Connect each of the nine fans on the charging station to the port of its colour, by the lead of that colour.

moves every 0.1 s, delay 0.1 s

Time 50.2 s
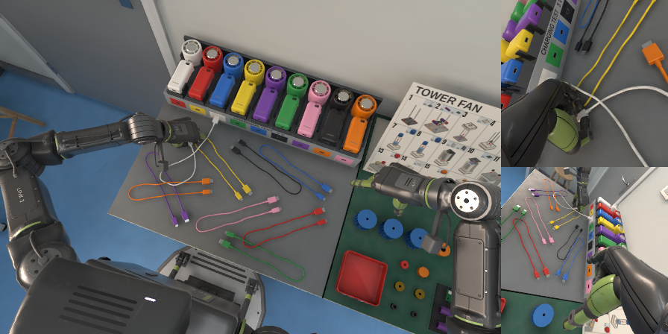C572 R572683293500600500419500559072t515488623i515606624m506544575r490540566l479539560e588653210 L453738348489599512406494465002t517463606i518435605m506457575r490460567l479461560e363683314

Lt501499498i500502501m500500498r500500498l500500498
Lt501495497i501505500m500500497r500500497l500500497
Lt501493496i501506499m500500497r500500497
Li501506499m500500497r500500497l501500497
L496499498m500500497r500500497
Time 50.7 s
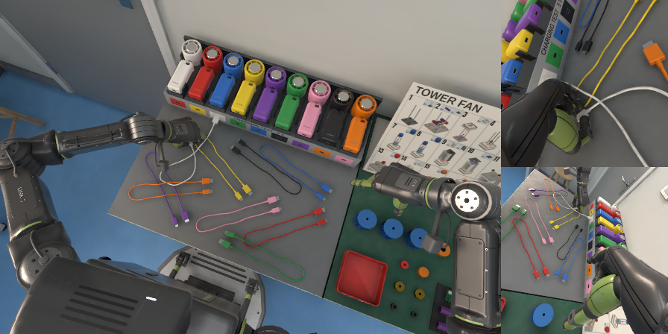C572 R573683293500600500419500559072t515488623i515606624m506544575r490540566l479539560e588653210 L453738348489599512406494465000t518462604i518437605m506457571r490460563l479461557e363683314

L496491498m500500497r500500497l501499498
L497484499m500500497r500500497l500500498
L499479499t501494497i501507498m500500497l500500498
L499483499m500500497r500499497l500500498
Lm500500497l500499498
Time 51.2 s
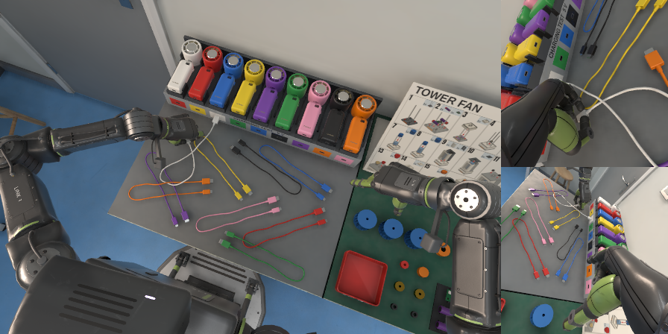C572 R572683293500600500419500559072t515488623i515606624m506544575r490540566l479539560e588653210 L452731348488599511407493465000t518462605i518438606m506456566r490460559l479460553e362680314

hold
Lt500493496i501507497m500499498r499499499l500499499
Ll500499499
hold
L497491499m500499499r500499499
